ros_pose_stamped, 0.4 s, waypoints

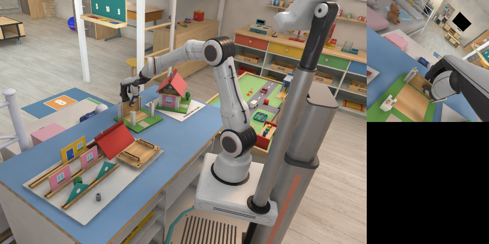R 651 -320 82, 3 -2 -100, 94 -34 3, 5, tips 24 57 175, 31 84 177, 5 82 175, -14 57 94, -31 56 84. Base. Camera 146 918 819, 13 -83 -53, -97 -21 9
pose: {position: {x: 0.6508, y: -0.3195, z: 0.0818}, orientation: {x: 0.819, y: 0.574, z: 0.008, w: 0.015}}
gripper: {position: 0.0046}
thumb: {thumb_x: 0.0236, thumb_y: 0.0573, thumb_z: 0.1754}
index: {index_x: 0.0310, index_y: 0.0844, index_z: 0.1767}
middle: {middle_x: 0.0055, middle_y: 0.0820, middle_z: 0.1749}
ring: {ring_x: -0.0140, ring_y: 0.0573, ring_z: 0.0935}
little: {little_x: -0.0306, little_y: 0.0556, little_z: 0.0845}
base: {forward: 0.0000, left: 0.0000, turn_left: 0.000}

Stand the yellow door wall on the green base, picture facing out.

pose: {position: {x: 0.6521, y: -0.3122, z: 0.1177}, orientation: {x: 0.819, y: 0.574, z: 0.008, w: 0.016}}
gripper: {position: 0.0278}
thumb: {thumb_x: 0.0215, thumb_y: 0.0430, thumb_z: 0.1764}
index: {index_x: 0.0330, index_y: 0.0931, index_z: 0.1777}
middle: {middle_x: 0.0088, middle_y: 0.0912, middle_z: 0.1780}
ring: {ring_x: -0.0140, ring_y: 0.0573, ring_z: 0.0936}
little: {little_x: -0.0303, little_y: 0.0556, little_z: 0.0845}
base: {forward: 0.0000, left: 0.0002, turn_left: 0.000}
